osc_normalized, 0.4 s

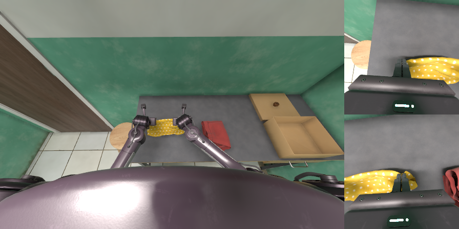R 498 -59 83, 50 0 -87, 0 -100 1, 2. L 497 153 84, 50 0 -87, 0 -100 0, 1. Base. Head 0 58. Camera 124 0 772, 53 0 -85, 0 -100 0

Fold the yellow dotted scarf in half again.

[-0.251, 0.004, 0.229, 0.004, -0.351, 0.007, 1.00, -0.255, -0.005, 0.233, -0.007, -0.348, -0.001, 1.00, 0.000, 0.000, 0.000, 0.000, 0.000]
